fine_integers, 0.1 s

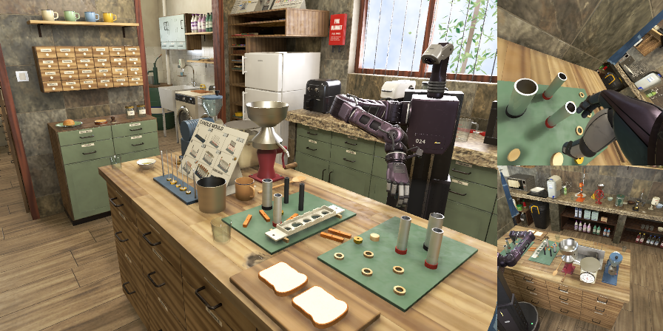R 580 -86 1067, 0 0 -100, 97 25 0, 50, tips 13 8 105, 20 70 106, 5 71 106, -9 34 55, -18 32 50. Base. Camera 1689 -102 1537, -86 -39 -33, -41 91 -1
58042,-8584,106732,19259,24800,-52,5036,1270,771,10474,1959,7044,10557,500,7089,10555,-864,3363,5532,-1817,3236,4994,0,0,0

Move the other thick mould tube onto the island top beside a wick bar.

57358,-2256,106427,19050,24990,-10,5044,1326,703,10467,2043,7120,10555,503,7094,10558,-869,3353,5527,-1792,3252,4978,12,6,2
